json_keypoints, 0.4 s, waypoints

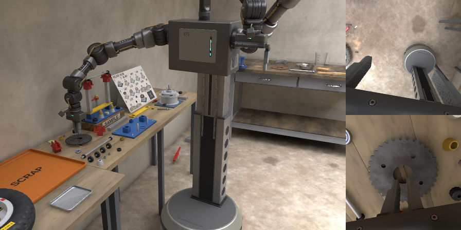R 470 -589 65, -1 1 -100, 0 -100 -1, 13. L 450 374 541, 0 0 -100, 0 -100 0, 110. Base. Camera 1631 714 785, -81 -47 -35, -50 87 0
{"right": {"points": [470.4, -589.8, 185.1, 469.5, -572.7, 65.2, 469.7, -605.7, 65.0]}, "left": {"points": [449.8, 374.2, 660.9, 449.8, 309.2, 540.9, 449.7, 439.2, 540.9]}, "base": [0.0, 0.0, 0.000]}

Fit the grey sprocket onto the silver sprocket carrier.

{"right": {"points": [469.9, -589.4, 164.4, 469.6, -572.6, 44.4, 469.7, -605.7, 44.4]}, "left": {"points": [449.0, 374.0, 661.2, 449.0, 309.0, 541.2, 448.9, 439.0, 541.2]}, "base": [-0.1, 0.0, 0.000]}
